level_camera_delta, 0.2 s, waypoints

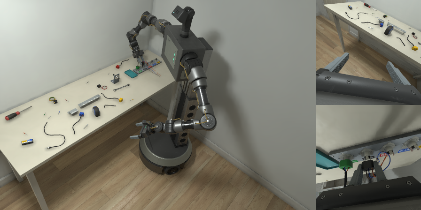R 3 1339 2067, 49 76 -43, 67 -1 75, 31. L -8 1283 1115, -79 55 25, 28 -3 96, 110. Base. Camera 1404, 8 67 74, 99 -12 0

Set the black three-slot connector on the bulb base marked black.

R500503500500501499469 L500500500 B500500500
